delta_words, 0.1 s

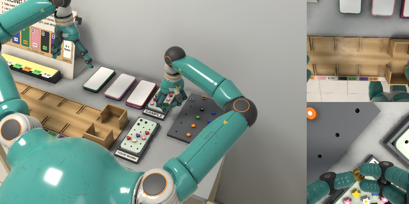R 63 868 882, -4 100 -2, -94 -4 -33, 6, tips 0 -13 129, 12 10 131, -12 9 131. L -291 682 943, 0 100 0, 90 0 -45, 126, tips 0 75 145, 12 -74 147, -12 -74 147. Base. Camera 928, 0 69 72, 100 0 0

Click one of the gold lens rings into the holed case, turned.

R left 58 down 3 near 17 ccw 8 close 6t500502499i500497498m500498499 L right 0 B500500500
